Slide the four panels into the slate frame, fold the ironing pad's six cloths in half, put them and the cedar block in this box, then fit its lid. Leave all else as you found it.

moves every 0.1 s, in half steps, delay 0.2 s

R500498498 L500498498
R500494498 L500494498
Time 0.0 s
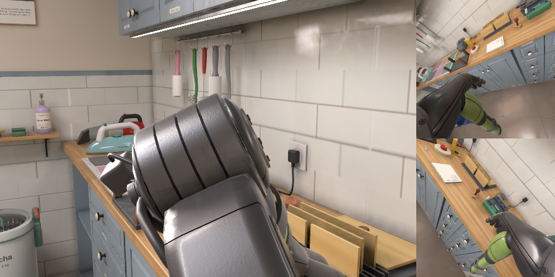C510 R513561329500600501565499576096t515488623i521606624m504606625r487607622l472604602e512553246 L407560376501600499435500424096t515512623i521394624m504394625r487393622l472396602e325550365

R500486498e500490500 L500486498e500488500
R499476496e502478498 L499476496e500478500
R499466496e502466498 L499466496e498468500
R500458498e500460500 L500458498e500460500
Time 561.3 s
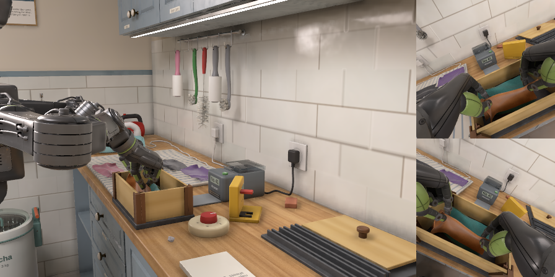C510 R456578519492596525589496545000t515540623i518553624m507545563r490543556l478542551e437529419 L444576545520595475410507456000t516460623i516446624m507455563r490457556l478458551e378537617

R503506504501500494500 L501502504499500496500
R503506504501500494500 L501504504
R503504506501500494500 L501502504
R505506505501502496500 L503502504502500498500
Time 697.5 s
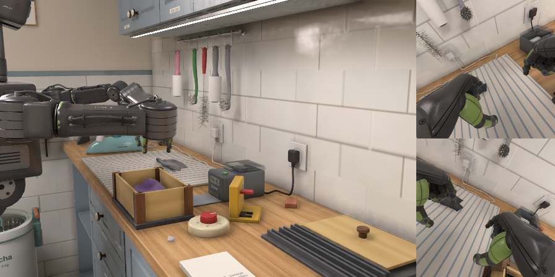C510 R454568593484597520589505545048t515504625i515590626m506544575r490540566l479539559e466531501 L444568624506596473411493456048t515496624i515410625m506456574r490460566l478461559e345529649

R496514561500502502500 L500514565501500504500i500497500
R496514563500500502500t500496500i500503500 L502514564t500504500i500496500
R498514563498500502500 L502514566500500502500
R498514563498500502500t500496500i500503500 L502514566501500504500t500504500i500497500e514498498
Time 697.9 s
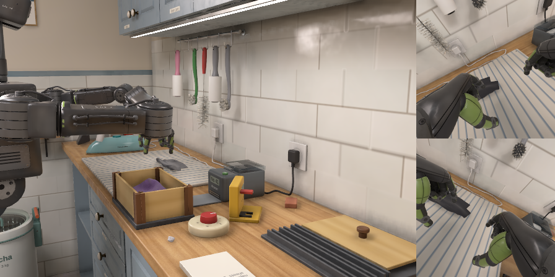C510 R454571607482597519589508544055t515500625i515594626m506544575r490540566l479539559e461532514 L445571639504596473411491455054t515500624i515406626m506456574r490460566l478461559e344530649

R498514561500500502500t500498500 L502514564501500504500i500498500
R497516559501500504500t500498500i500503500 L502514562500500502500t500503500i500498500
R501520555e461492551 L505520558500500502500
R501528546t500499500e463494546 L508528551500500502500i500499500
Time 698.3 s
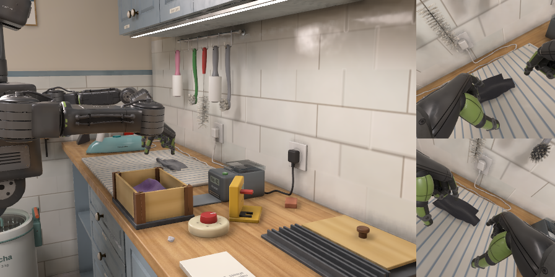C510 R454575622480596517589511544061t515496625i515598626m506544575r490540566l479539559e453533527 L445575654501596473411489456060t515505624i515402625m506456574r490460566l478461559e347531648

R505532534 L512534535
R505538519 L514536522
R506528509 L510528513
R505518503 L507518505
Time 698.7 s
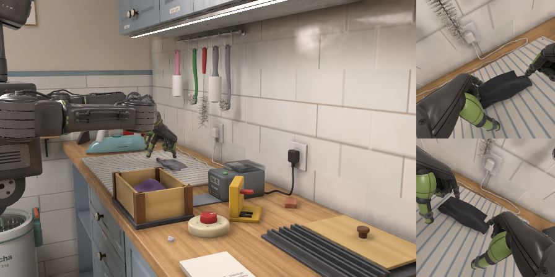C510 R454582631479596517589512544063t515494625i515600626m506544575r490540566l479539559e447533534 L448582665500596472411487456063t515506624i515401625m506456574r490460566l478461559e353534647

R500508500 L502508502
R498500498 L500500498
hold
hold
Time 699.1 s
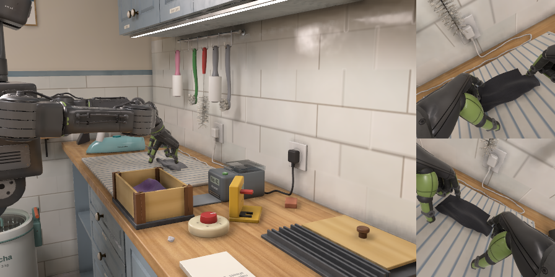C510 R455586633479596517589511544063t515494625i515600626m506544575r490540566l479539559e446535535 L449586667500596472411488456063t515506624i515401625m506456574r490460566l478461559e354535646

hold
hold
R501496494 L499496494
R501496492 L501496492
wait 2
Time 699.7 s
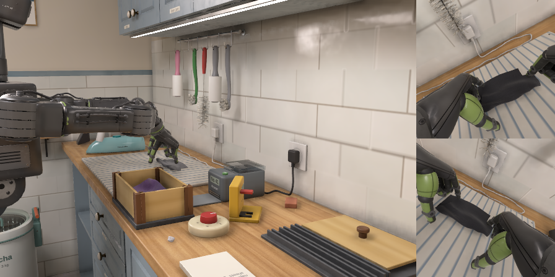C510 R455586633479596517589511544063t515494625i515600626m506544575r490540566l479539559e446535535 L449586666500596473411488456063t515506624i515401625m506456574r490460566l478461559e354535646

hold
R502502498 L500500498
R502506498 L500504498
R504510497 L500510498
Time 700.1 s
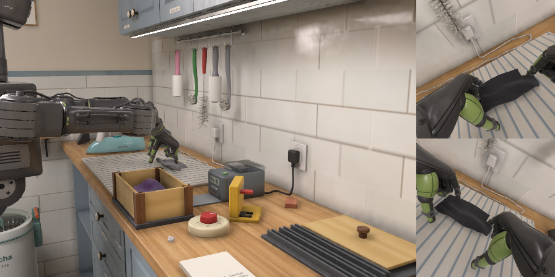C510 R456586632479596517589511544063t515494625i515600626m506544575r490540566l479539559e446535535 L449586666500596473411488456063t515506624i515401625m506456574r490460566l478461559e354535646

R504512497 L500512498
R504514497 L500512500500500502500
R504514497 L500512500
R504512497 L500512498
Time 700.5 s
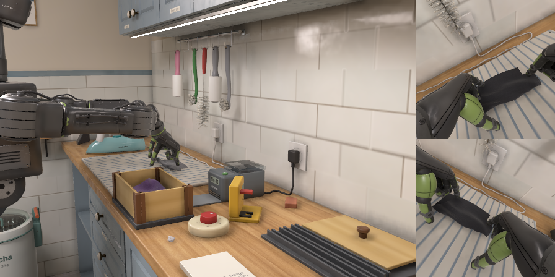C510 R456589633479596517589511544063t515494625i515600626m506544575r490540566l479539559e446536535 L450589667500596473411487456063t515506624i515401625m506456574r490460566l478461559e355537646

R504508497500500500500 L500508498
L500502498
hold
hold
